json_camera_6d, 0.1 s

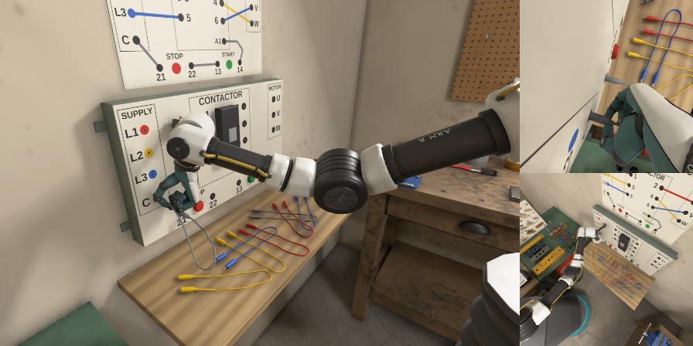R -244 83 686, -76 65 2, 45 49 74, 0, tips 14 37 103, 19 55 108, 6 44 63, -10 42 56, -22 41 51. Base. Camera 549, -2 -91 -41
{"arm": {"position": [-0.244, 0.083, 0.686], "rotation": [-0.477, -0.572, 0.667, 0.449, 0.494, 0.745], "gripper": 0.000, "thumb": [0.014, 0.037, 0.103], "index": [0.019, 0.055, 0.108], "middle": [0.006, 0.044, 0.063], "ring": [-0.010, 0.042, 0.056], "little": [-0.022, 0.041, 0.051]}, "base": [0.000, 0.000, 0.000]}

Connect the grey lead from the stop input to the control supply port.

{"arm": {"position": [-0.245, 0.081, 0.687], "rotation": [-0.479, -0.574, 0.665, 0.446, 0.493, 0.747], "gripper": 0.000, "thumb": [0.018, 0.036, 0.105], "index": [0.019, 0.056, 0.106], "middle": [0.006, 0.045, 0.068], "ring": [-0.010, 0.041, 0.062], "little": [-0.021, 0.040, 0.055]}, "base": [0.000, 0.000, 0.000]}
